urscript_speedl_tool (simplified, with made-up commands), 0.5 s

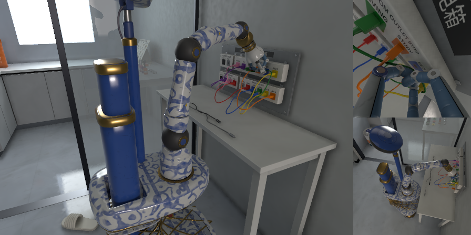R 432 215 1092, 61 77 20, 63 -31 -71, 1, tips 0 -7 131, -10 -7 117, -3 5 130. Base. Camera 443, 0 39 92, 100 1 0

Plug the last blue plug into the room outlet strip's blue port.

speedl(in_tool([0.011, 0.007, 0.016, 0.00, 0.00, 0.00]), a=5)
rq_move(255)
set_thumb([0.000, -0.004, 0.008])
set_index([0.007, 0.003, 0.008])
set_middle([-0.008, 0.005, 0.014])
set_base([0.000, 0.000, 0.000])
